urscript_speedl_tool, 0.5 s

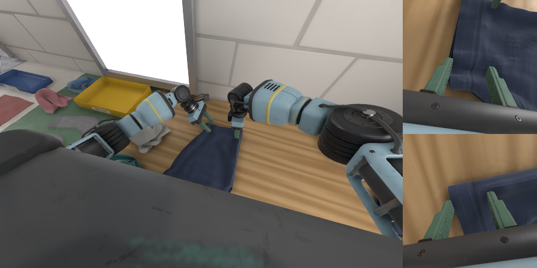R 177 525 385, 17 98 -5, -30 0 -95, 53. L 42 524 420, 64 74 -20, -30 0 -95, 52. Base. Head 15 55. Camera 1368, 0 82 57, 100 0 0

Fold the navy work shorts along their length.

speedl(in_tool([-0.003, 0.000, 0.017, 0.00, 0.00, 0.00]), a=5) # right
rq_move(140) # right
speedl(in_tool([-0.010, 0.001, 0.011, 0.00, -0.02, 0.00]), a=5) # left
rq_move(140) # left
set_base([0.000, 0.000, 0.000])
set_head([0.00, 0.00])
